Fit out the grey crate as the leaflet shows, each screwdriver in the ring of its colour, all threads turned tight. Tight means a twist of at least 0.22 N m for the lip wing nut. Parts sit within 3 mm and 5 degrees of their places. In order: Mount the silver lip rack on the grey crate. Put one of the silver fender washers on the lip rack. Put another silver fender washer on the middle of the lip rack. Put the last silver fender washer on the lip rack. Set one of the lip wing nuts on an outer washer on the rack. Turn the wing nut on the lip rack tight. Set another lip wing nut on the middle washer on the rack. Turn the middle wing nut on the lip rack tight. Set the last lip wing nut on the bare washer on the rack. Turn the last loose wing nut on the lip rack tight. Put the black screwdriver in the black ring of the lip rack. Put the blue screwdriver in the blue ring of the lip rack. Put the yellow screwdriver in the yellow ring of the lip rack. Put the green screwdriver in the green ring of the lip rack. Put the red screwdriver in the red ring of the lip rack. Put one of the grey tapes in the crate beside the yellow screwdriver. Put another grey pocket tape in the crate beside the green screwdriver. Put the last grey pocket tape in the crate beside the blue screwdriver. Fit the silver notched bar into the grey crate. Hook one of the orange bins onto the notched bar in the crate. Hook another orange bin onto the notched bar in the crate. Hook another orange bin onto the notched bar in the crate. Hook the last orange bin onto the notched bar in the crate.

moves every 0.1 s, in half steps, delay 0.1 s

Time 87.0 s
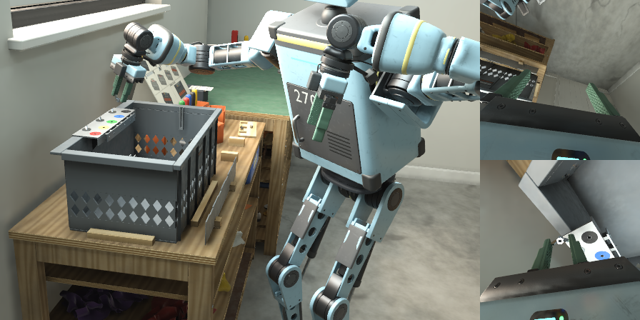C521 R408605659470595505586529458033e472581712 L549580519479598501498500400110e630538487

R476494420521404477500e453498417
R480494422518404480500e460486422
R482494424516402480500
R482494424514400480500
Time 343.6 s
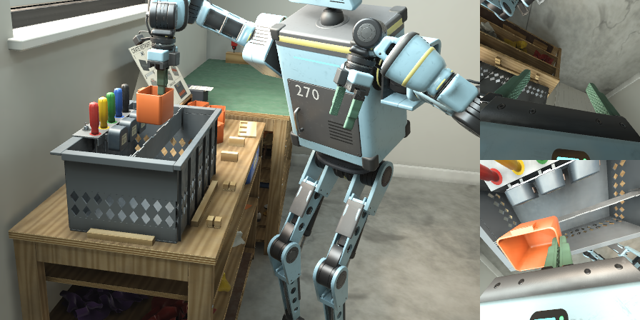C521 R453586614499600499527501596002e461531691 L571584558480598498512500401110e644568533

hold
hold
hold
R500500500 B503503503
B513509512
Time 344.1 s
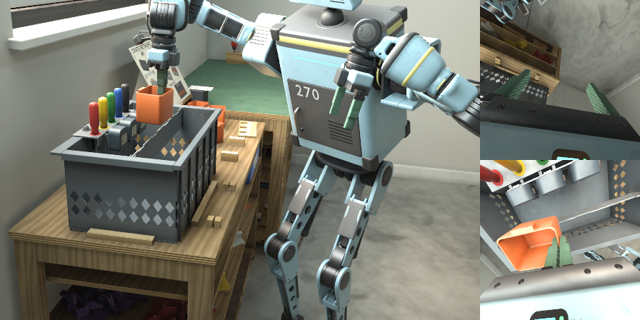C521 R453586614498600499526502596002e461531690 L571584558480598498513500401110e645568532

B524518524
B530523531
B530522530
B522516521
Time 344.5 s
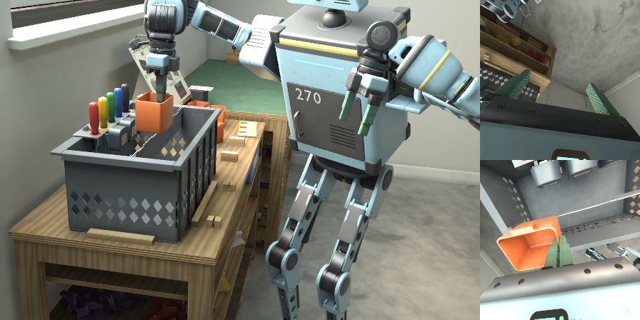C521 R456587588498600499518501598002e458531666 L579585541480598496521501402110e654568523

hold
hold
hold
hold
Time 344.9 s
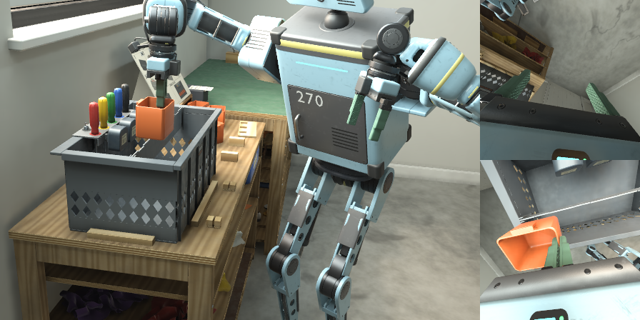C521 R456586585498600498517502598002e458531661 L580584540480598496522500402110e655568521

hold
hold
hold
hold
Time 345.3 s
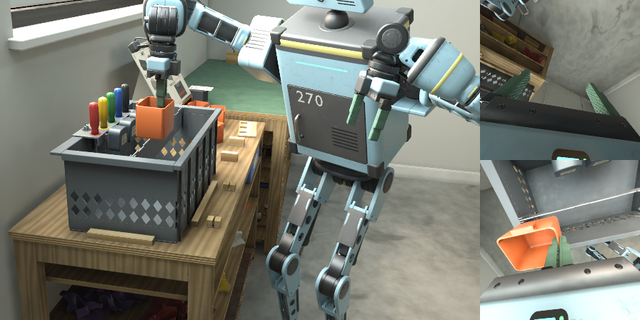C521 R457586584498600499517502599002e458531661 L580584539480598496522500402110e655568521

hold
hold
R507528505
R511556511
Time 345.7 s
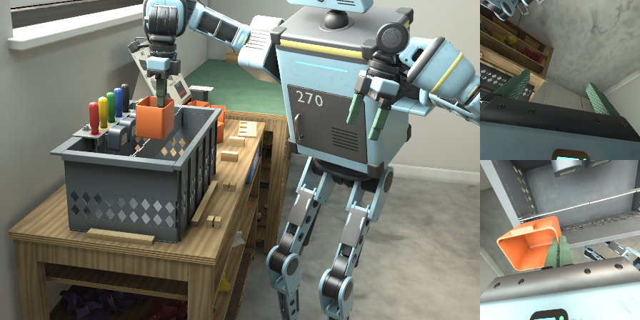C521 R457588584498600499517502599002e457531662 L580584539480598496522500402110e655568521

R505580505
R496586497
R493576495500498498500
R493548495
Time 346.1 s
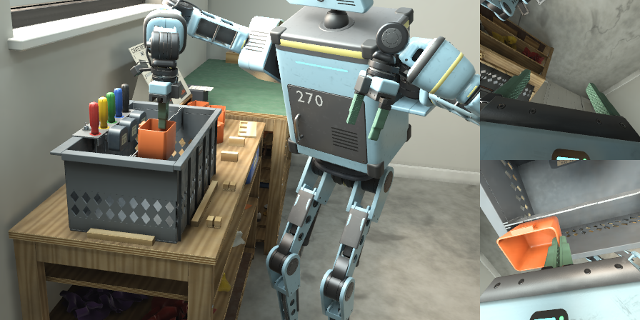C521 R457606584499600499517501599002e455538660 L580584539480598496522500402110e655568521

R496522497498500500500
hold
hold
hold
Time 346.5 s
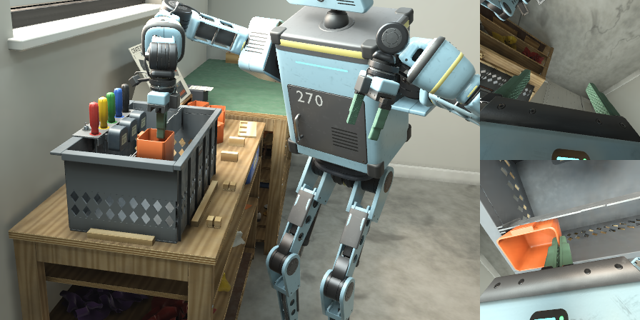C521 R457609584498600498517502599002e455539660 L580584539480598496522500402110e655568521

hold
R498504502
R498508502
R498510500502500500500
R498510500
R500512500
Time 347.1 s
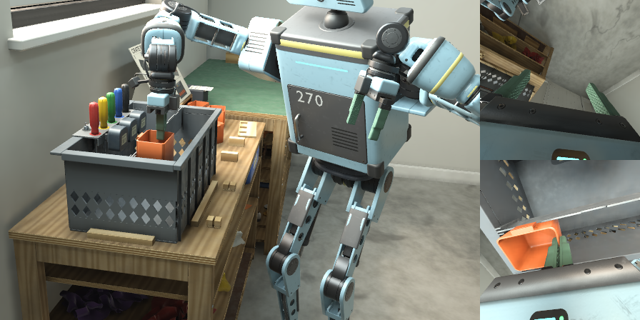C521 R456610584499600499517501599002e455540659 L580584539480598496522500402110e655568521

R500512500
R500510500
R500510500
R500510500
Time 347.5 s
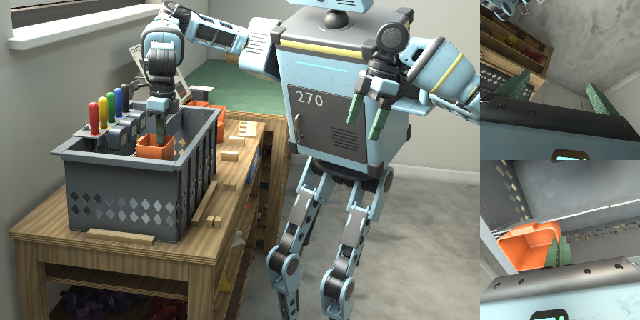C521 R456613584499600499517501599002e455541659 L580584539480598496522500402110e655568521

R500512500
R500510500
R500510500
R500510500
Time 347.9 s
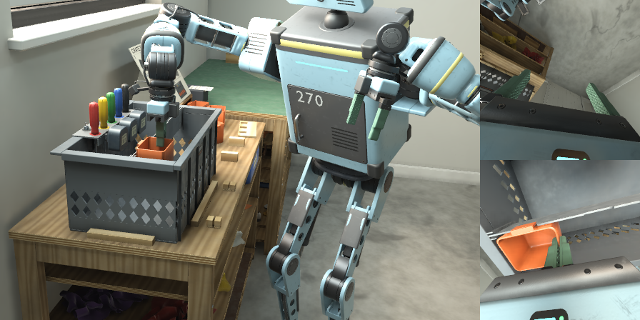C521 R456615584499600499517501599002e455542659 L580584539480598496522500402110e655568521

R500512500
R500512498
R500510498
R500510500
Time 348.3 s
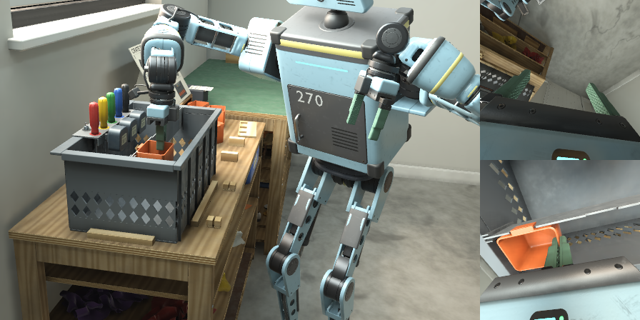C521 R456618584499600499517501599002e455543658 L580584539480598496522500402110e655568521

R500510500
hold
R500498502
hold
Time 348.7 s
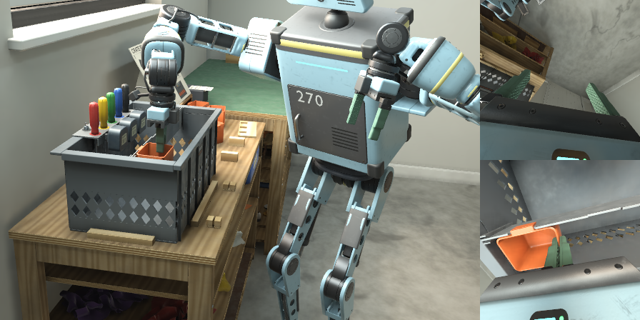C521 R456619584498600499517502599002e454543658 L580584540480598496522500402110e655568521

hold
hold
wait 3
R500500498
hold
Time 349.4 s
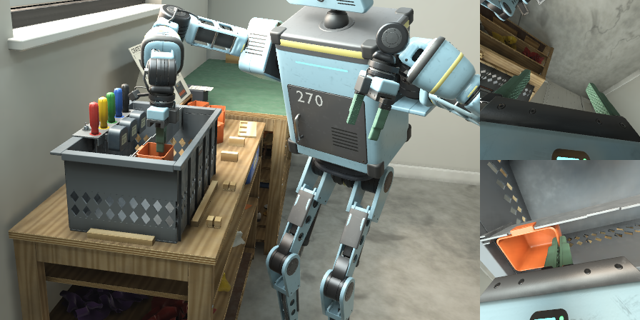C521 R456619584499600499517501599002e454543658 L580584539480598496522500402110e655568521

hold
hold
R500500500500500500511
hold
hold
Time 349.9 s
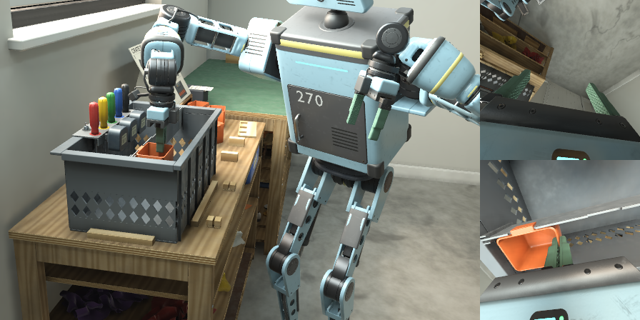C521 R456619584498600499517501599010e454543658 L580584539480598496522500402110e655568521

hold
R500486500
R500460502
R502442518500512500500
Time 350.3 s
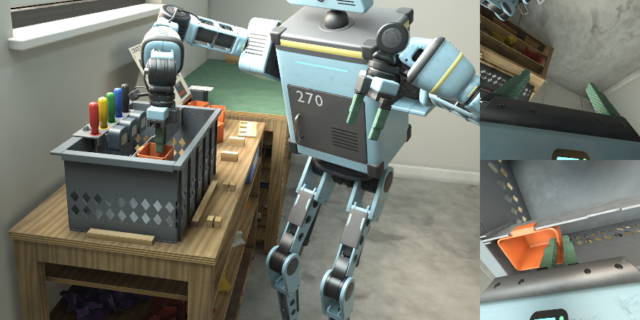C521 R456617584498600499517501599013e455541659 L580584539480598496522500402110e655568521

R507442541500532500500
R521452568500558500513
R539468588500580500500
R548480593500584500500e497486585
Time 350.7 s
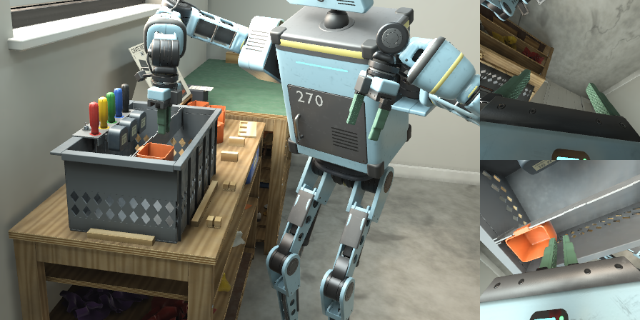C521 R460605595499600499546501589025e454535672 L580584539480598496522500402110e655568521

R547488581500574500500
R536492564502556500500
R526494543502538500500
R515498526500522500500
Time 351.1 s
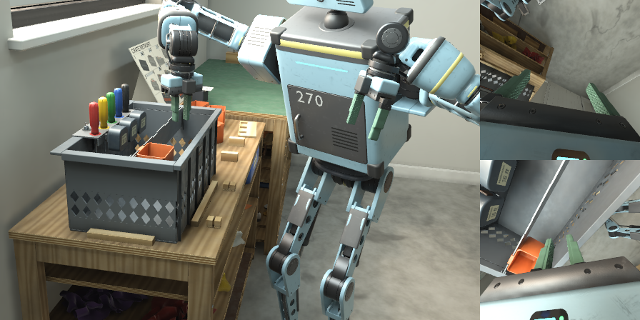C521 R469603610499600500583501556026e455533685 L580584540480598496522500402110e655568521

hold
hold
R500500500502500500500
hold
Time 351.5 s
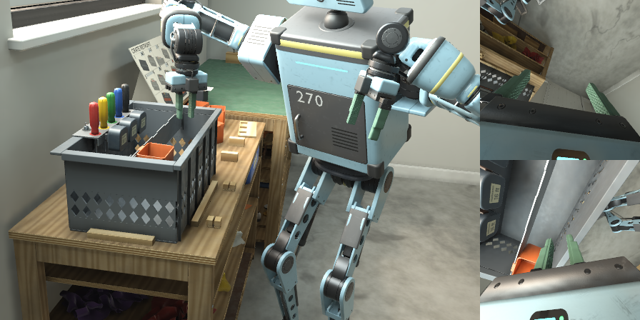C521 R470603613499600500586501551026e455533686 L580584539480598496522500402110e655568521

hold
B498499495
B493495482
B486490464
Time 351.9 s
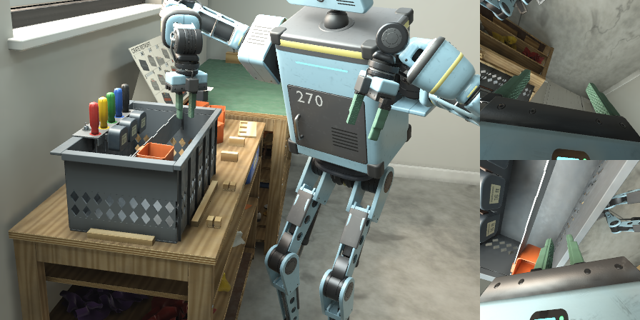C521 R470603614499600501587501550026e456533690 L579585540480598496521501402110e653568521

B480486449
B477485441
B477485440
B480487448
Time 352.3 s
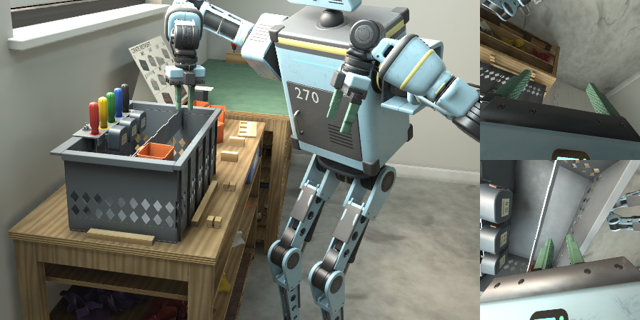C521 R466603644499600501593501536026e465533723 L563584554480598499506500400110e632568523

B486490463
B493495481
hold
hold
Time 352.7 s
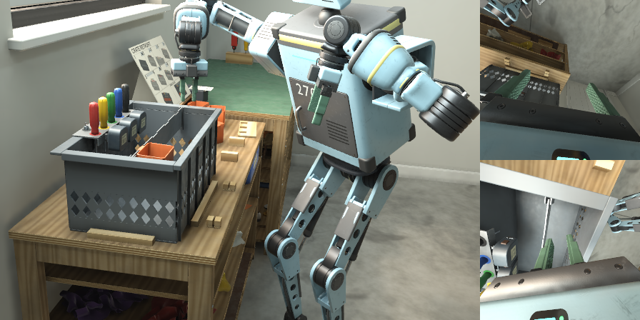C521 R467603663499600500596501527026e471533737 L555584564480598501496500400110e623568526

hold
hold
hold
hold
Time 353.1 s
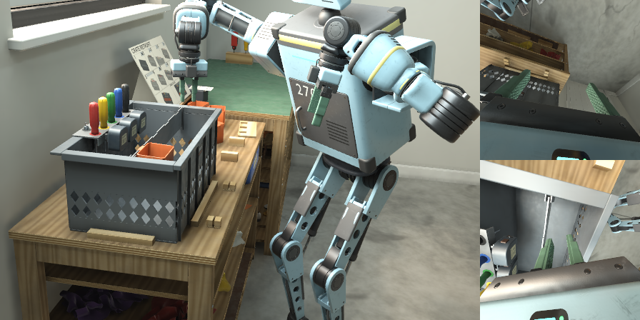C521 R467603661499600501596501527026e471533736 L555584562480598501497500400110e623568525

hold
R501502522500512500500
R502504548500526500500
R503508574500546500500
